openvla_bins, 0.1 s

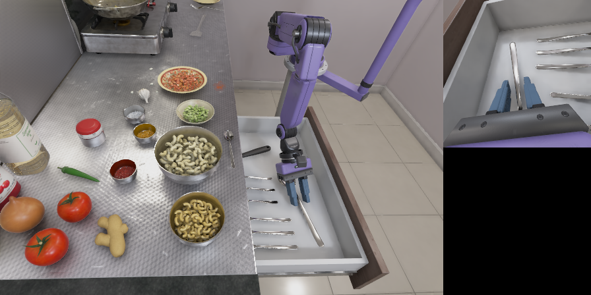R 240 160 752, 21 98 7, -96 22 -18, 30. Camera 669, 6 -68 -73

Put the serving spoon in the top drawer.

128 128 128 128 128 128 98
